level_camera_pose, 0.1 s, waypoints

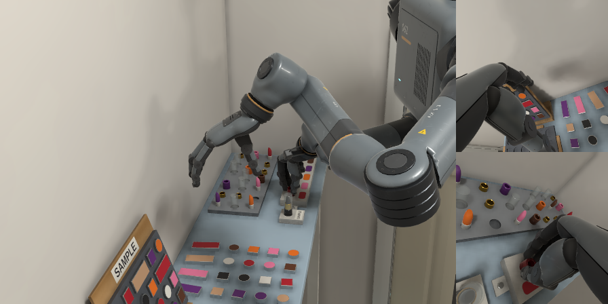R 133 788 1469, 0 100 0, -46 1 89, 13, tips 17 31 124, 25 60 125, 6 62 125, -14 43 56. L -26 547 1093, 0 100 0, 100 0 6, 96, tips 17 13 122, 29 -106 123, 6 -107 125, -18 -107 121. Base. Camera 821, -2 42 91, 100 4 0
R533697617500600500454501589013t500500500i500500500m500500500r500500500 L493637523500600500600500506096t500500500i500500500m500500500r500500500 B500500500

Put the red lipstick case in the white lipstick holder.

R533697617500600500454501589000t502509497i500495499m500495498
